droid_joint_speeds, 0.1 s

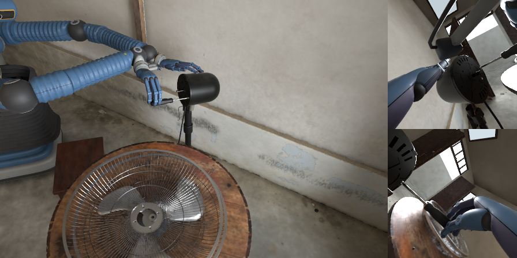R joints 154 49 -124 87 36 -112 93, 890 -621 860, -1 -68 -73, 20 -72 67, 20, tips 14 28 144, 25 63 144, 7 63 144, -10 40 132. L joints 127 -16 -94 36 85 -10 33, 1049 -469 809, 31 -67 -68, -66 36 -66, 18, tips 62 -120 84, 32 -152 120, -15 -155 126, -22 -144 125. Torso joints 12. Camera 765 -1476 1616, 23 65 -73, 96 -29 5

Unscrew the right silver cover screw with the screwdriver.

[0.02, 0.06, 0.06, 0.04, 0.08, 0.02, -0.05, 0.96, 0.000, 0.000, 0.000, 0.000, 0.000, 0.000, 0.000, 0.000, 0.000, -0.009, 0.028, 0.013, -0.01, 0.00, 0.02, -0.01, 0.01, 0.00, -0.03, 0.97, 0.000, 0.000, 0.000, 0.000, 0.000, 0.000, 0.000, 0.000, 0.000, 0.000, 0.000, 0.000, 0.000]
